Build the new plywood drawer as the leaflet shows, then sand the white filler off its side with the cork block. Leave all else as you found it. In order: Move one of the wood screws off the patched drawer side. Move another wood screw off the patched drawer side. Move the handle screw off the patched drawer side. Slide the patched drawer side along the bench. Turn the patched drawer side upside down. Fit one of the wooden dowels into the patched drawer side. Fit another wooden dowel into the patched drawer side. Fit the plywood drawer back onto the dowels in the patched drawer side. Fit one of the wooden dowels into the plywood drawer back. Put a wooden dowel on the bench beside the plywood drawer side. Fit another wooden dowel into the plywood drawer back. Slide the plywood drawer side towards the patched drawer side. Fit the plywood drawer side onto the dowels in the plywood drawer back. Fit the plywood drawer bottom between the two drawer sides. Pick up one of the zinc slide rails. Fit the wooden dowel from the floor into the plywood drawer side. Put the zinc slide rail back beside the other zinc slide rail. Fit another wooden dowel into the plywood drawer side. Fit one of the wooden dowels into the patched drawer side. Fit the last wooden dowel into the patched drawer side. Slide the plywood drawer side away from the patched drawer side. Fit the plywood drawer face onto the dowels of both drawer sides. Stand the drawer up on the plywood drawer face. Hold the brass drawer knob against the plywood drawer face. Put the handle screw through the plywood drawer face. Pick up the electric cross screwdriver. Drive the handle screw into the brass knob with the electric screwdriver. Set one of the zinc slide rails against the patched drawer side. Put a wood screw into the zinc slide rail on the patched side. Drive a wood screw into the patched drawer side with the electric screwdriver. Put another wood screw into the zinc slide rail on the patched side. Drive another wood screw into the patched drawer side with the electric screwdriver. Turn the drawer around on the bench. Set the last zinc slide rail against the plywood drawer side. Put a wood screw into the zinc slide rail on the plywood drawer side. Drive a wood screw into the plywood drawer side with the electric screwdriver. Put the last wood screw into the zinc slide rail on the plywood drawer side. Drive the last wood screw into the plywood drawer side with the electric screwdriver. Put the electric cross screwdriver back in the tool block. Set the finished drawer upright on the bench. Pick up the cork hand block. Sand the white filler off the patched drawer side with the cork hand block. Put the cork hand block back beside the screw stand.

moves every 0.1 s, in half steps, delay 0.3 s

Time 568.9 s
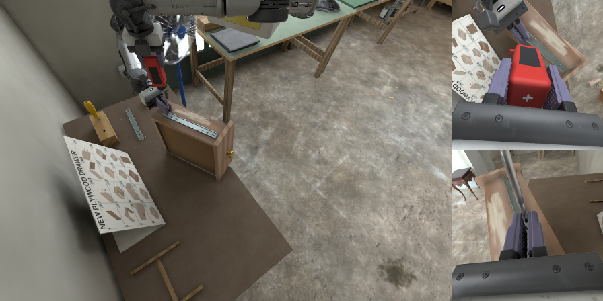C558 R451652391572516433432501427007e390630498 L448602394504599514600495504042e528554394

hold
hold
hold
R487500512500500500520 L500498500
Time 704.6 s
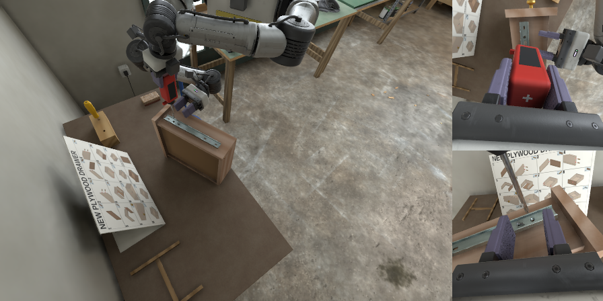C558 R462651388434520427426504568040e417637452 L457608382485598514568500574042e544575386

hold
L500498497499500498500
hold
L500498500
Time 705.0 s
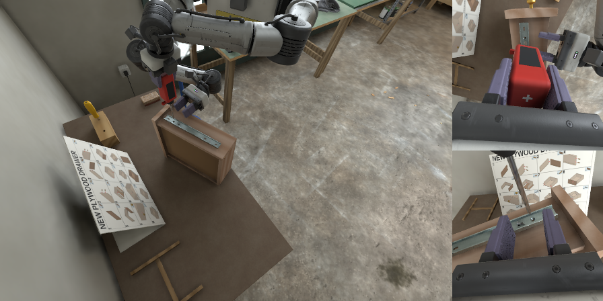C558 R462651389434520427426504568040e417637452 L456609383485598514568500574042e543575386

L502496499501500502500
L512494486508500507500
L523492473513498511500
L533494464518496514500
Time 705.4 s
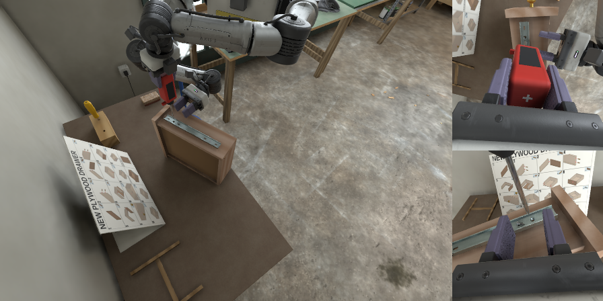C558 R462651389434520427426504568040e417637452 L456609383486598513568500574042e543575386

L536496458522496516500
L542502452526496518500
L546506451527496520500
L549512449529494523500
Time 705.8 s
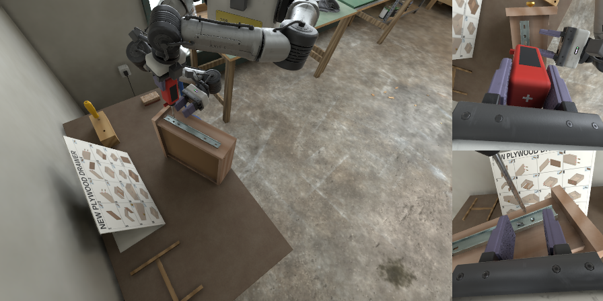C558 R462651388434520427426504568040e417637452 L460608378479595521567498574042e549578384

L549518449531494525500e556546489
L549526449531494525500
L549530449531494525500
L549536452532494526500
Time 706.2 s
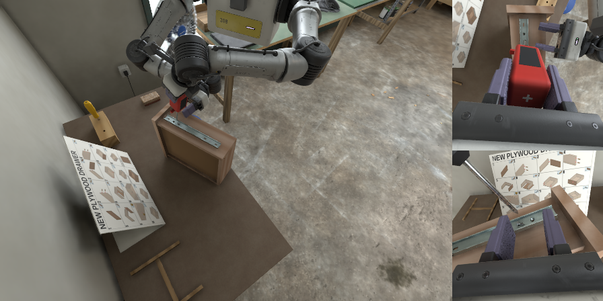C558 R462651388434520427426504568040e417637452 L470610368464585538565493576042e561587380

L547540456532494526500
L542546459532496524500
L540550463532496524500
L535552470531494525500
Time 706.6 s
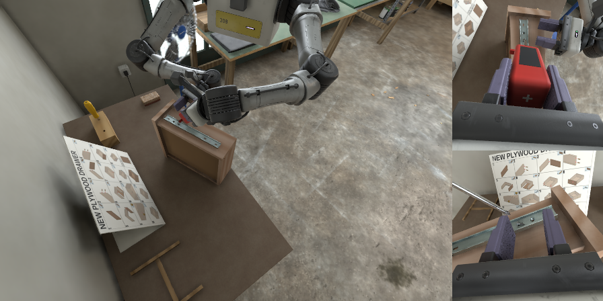C558 R462651388434520427426504568040e417637452 L480616357447566554563488576042e570599379

L533552474529494523500
L526552478527496523500
L521550485524496519500
L517546490523496518500
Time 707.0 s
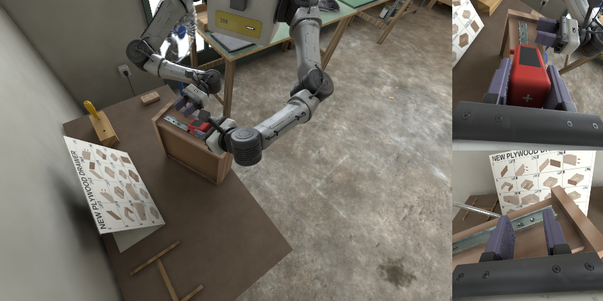C558 R462651388434520427426504568040e417637452 L488625350437544564563482575042e573612381

L512542493519496516500
L506534495514498512500
L500524500510498507500
L495516504
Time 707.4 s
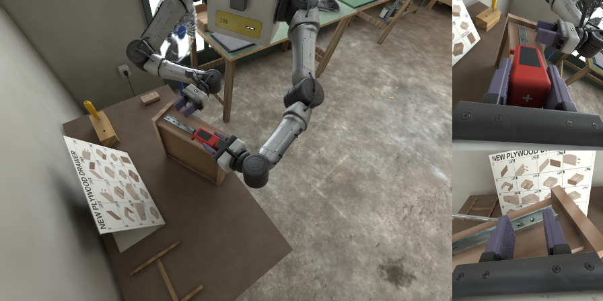C558 R462651389434520427426504568040e417637452 L494638345429518568564477573042e570622383

L493512508
hold
hold
hold
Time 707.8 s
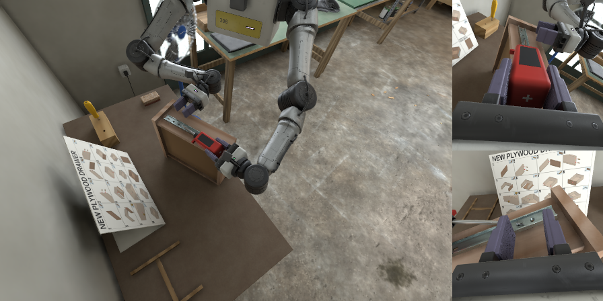C558 R462651389434520427426504568040e417637452 L495644345427509567564475573042e567626385

L500500500491504512500
L498500501479508523500
L495498504475510526500
L497498502475510526500
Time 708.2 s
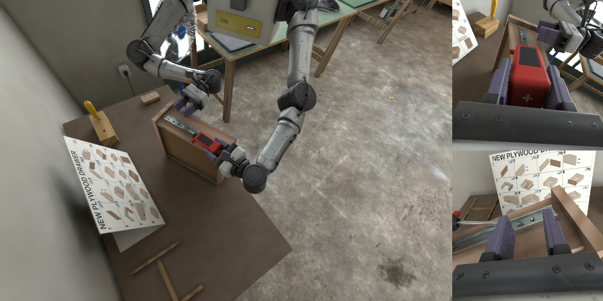C558 R462651388434520427426504568040e417637452 L494645346427509567564475573042e567627385

L497498502475510526500
L498500504476510528500
L498500504477510527500
L498500501478508524500
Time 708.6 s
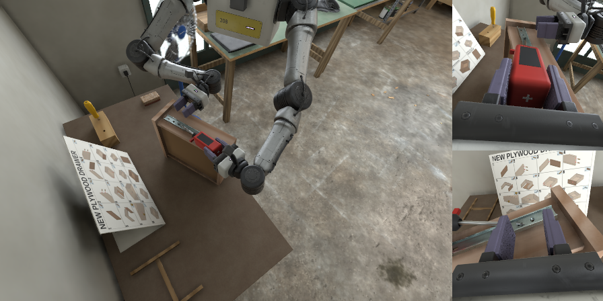C558 R462651389434520427426504568040e417637452 L494645347430509571571499571042e563626385

L498498501486504515500
hold
hold
L500498500500500500500
